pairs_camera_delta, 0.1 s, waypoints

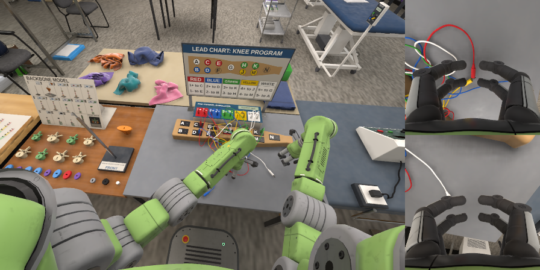R 409 120 766, 0 57 82, 98 -17 12, 19, tips 19 -18 130, 18 17 131, -18 18 131, -18 -18 131. L 147 167 793, 0 57 82, -44 74 -52, 20, tips 19 18 130, 18 -18 130, -18 -18 131, -18 17 131. Base. Camera 1541, 0 -58 -82

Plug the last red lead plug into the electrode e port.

R: position x=+0 y=+0 z=+0 grip=+1 thumb thumb_x=+0 thumb_y=+0 thumb_z=+1 index index_x=+0 index_y=+0 index_z=+0 middle middle_x=+0 middle_y=+0 middle_z=+0 ring ring_x=+0 ring_y=+0 ring_z=+0 | L: position x=-3 y=+22 z=+25 rotation rx=-0.1 ry=+0.5 rz=+0.9 grip=-1 thumb thumb_x=+0 thumb_y=+0 thumb_z=+0 index index_x=+0 index_y=+0 index_z=+0 middle middle_x=+0 middle_y=+0 middle_z=+0 ring ring_x=+0 ring_y=+0 ring_z=+0 | base forward=+1 left=+1 turn_left=+0.0
